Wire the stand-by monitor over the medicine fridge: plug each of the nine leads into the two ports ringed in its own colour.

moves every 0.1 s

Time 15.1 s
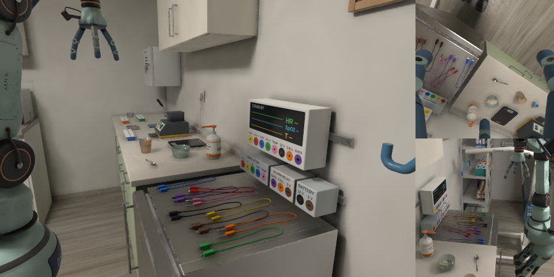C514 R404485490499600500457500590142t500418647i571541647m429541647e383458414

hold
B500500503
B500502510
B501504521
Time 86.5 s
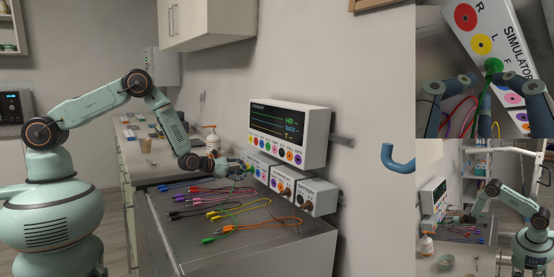C514 R537603518588532535546453425022t500481647i516510647m483510647e438509500

Ri496497500m505497500
Rt500506499i494497499m506497499
Rt500503499i496498498m504498498
Rt500507497i491495495m509495495
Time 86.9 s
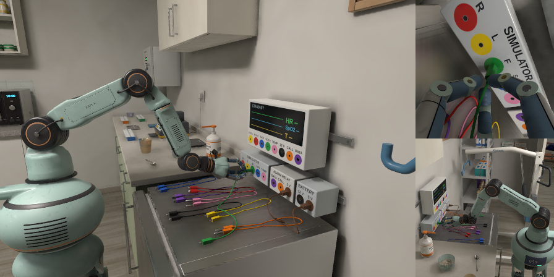C514 R537603518588532535546453425008t500489646i511507647m490506647e438509500

Rt500511494i485491491m514492491
Rm513492492
Rt500503498i493496496m507496496
Rt500501500i496498498m504498498
hold
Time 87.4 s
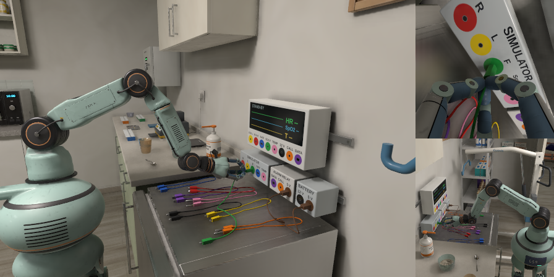C514 R537603518588532535546453425001t500492644i508504645m492504645e438509500

R500498501
R502495501
R503496501
R505498502
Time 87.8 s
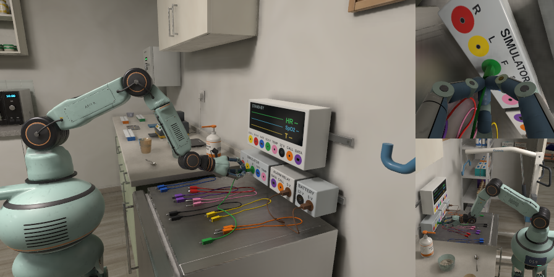C514 R537602518588532535546453425001t500492645i508504645m492504645e437508500

R507500503
R508500503
R509500504
R508500504
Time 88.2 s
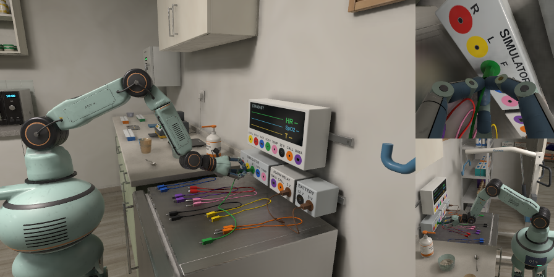C514 R539602518588532534546454425001t500491645i508503644m492503644e438509500

R508500504
hold
hold
R507499503
hold
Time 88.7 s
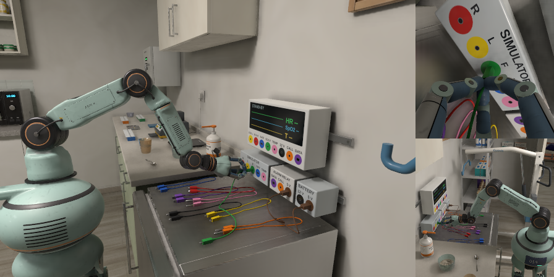C514 R539602519588532534546454425001t500491645i507503643m492502644e438509500

hold
Rt500504499i496499499m506499499
R505499502t500505498i494498498m507499498
R501500501t500506497m508498497
R500500500t500504498i495499498m507499498
Rt500498499i502502500m500503500
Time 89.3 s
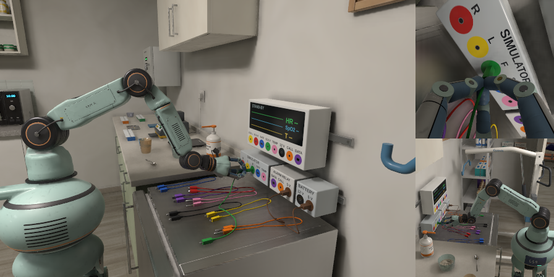C514 R538602518588532535546453425001t500490646i507503644m492502644e438508500

Rt500491501i509506502m493507502
Rt500489501i511508503m490509503
Rt500490501i510507502m490509502
Rt500495500m494504501
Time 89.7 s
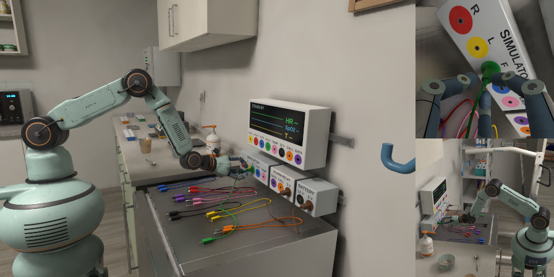C514 R539602518588532535546453425024t500479646i517510646m483510647e438509500

Ri502501500m498501500
hold
R498496499500500501500
R495488498
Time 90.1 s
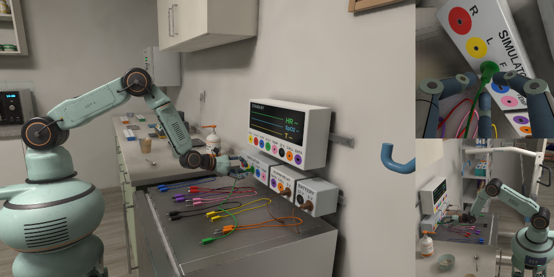C514 R538601518588532535547454425026t500479646i518510646m482511647e437508500

R487482494497499502500
R477480490493498504500
R471482488485495507500
R471486488476491509500
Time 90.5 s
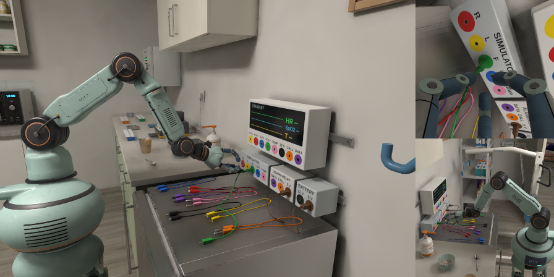C514 R528593514583544533554446436026t500479646i518510646m482511647e430495498

R474491489471486509500
R478495490469483509500
R481497491471483509500
R485498493475484508500
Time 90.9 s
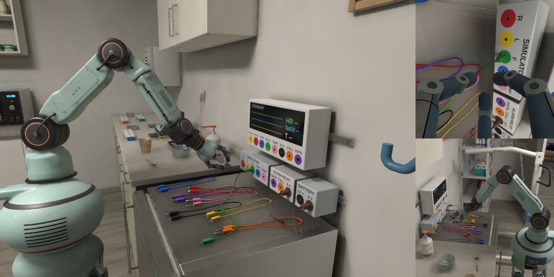C514 R518591510569567528573435478026t500479646i518510646m482511647e420484497

R488499494480486507500
R490499495484487506500
R491499496487488506500
R491500496488489505500
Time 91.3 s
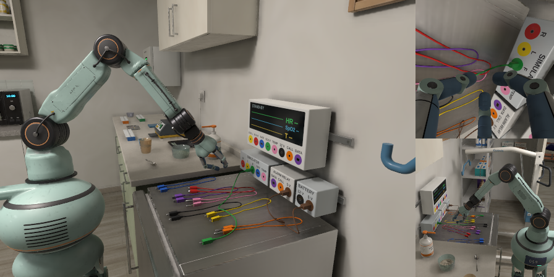C514 R513591508557579523580440507026t500479646i518510646m482511647e417481497

R491500496488489505500
R492500496489488506500
R491501496488486507500
R488501495486483508500
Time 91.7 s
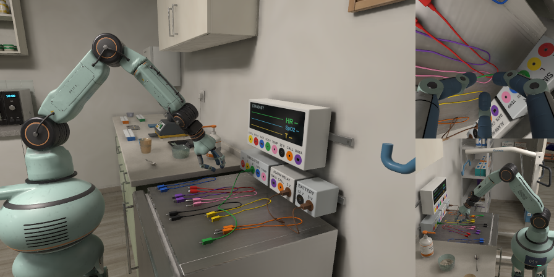C514 R509591506546587519580450533026t500479646i518510646m482511647e415480497

R486501494484479509500
R484501492483475512500
R484501491483473514500
R483501490484471515500
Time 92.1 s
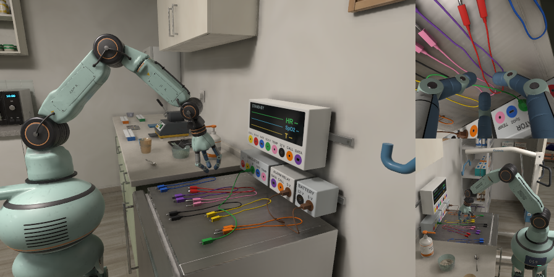C514 R502591503524597510567476571026t500479646i518510646m482511647e416480497

R482502491486470516500
R482502492488469517500
R483503492491470518500
R483503492493470518500
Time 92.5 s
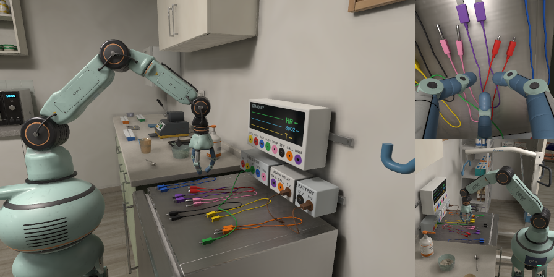C514 R493592499496600499529502596026t500479646i518510646m482511646e420484498

R484504492495472518500
R486504494497476516500
R487504495499479515500
R488504495500480515500
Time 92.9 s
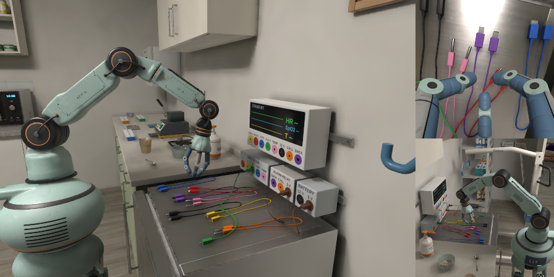C514 R487594496477597491496508600026t500479646i518510646m482511646e426491499

R487505494501478517500
R485506493502475520500
R484509493504474522500
R484511493507474524500
